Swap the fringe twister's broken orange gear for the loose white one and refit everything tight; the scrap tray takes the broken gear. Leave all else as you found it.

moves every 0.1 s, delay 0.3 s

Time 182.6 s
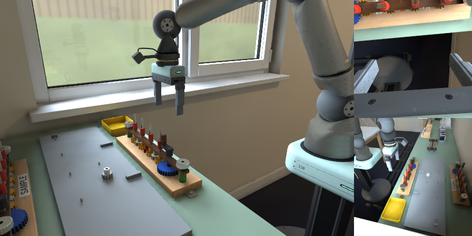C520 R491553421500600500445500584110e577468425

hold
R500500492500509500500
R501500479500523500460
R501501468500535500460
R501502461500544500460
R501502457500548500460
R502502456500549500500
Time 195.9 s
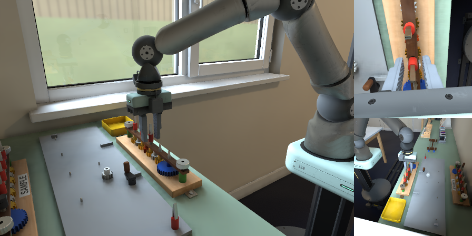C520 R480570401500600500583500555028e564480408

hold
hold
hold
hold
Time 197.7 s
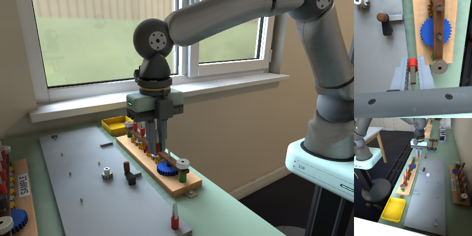C520 R488562364500600500583500555013e570481394

R507529467
R504530479
R502527489
R500521497
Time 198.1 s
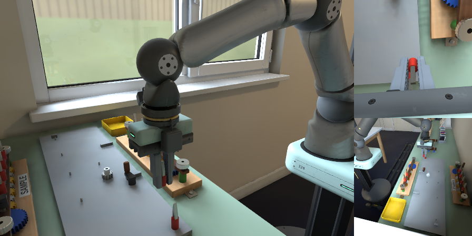C520 R491573346500600500583500555013e569488385

R500515499
R500507501
hold
hold
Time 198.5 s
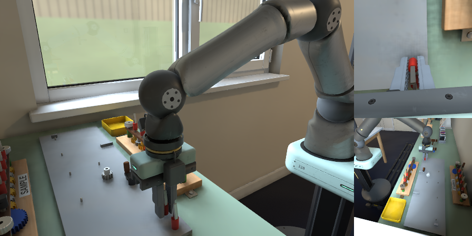C520 R492582343500600500583500555013e567491382

R500501500501500500515
R500500500
hold
hold
hold
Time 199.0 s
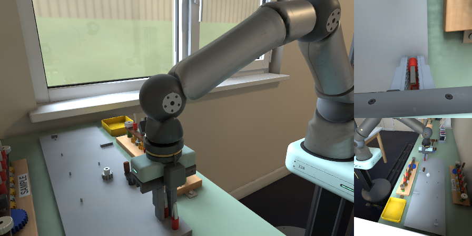C520 R492583343500600500583500555028e567492382

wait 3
R500485500
R500470501
R500462503
R498461506
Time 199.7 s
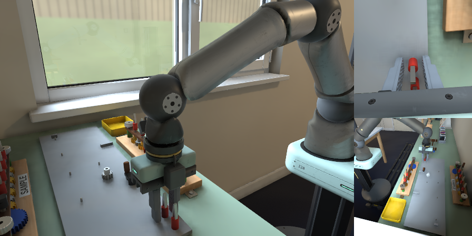C520 R492582343500600500583500555028e567491382

R495463518
R491467531
R489475541
R488482546
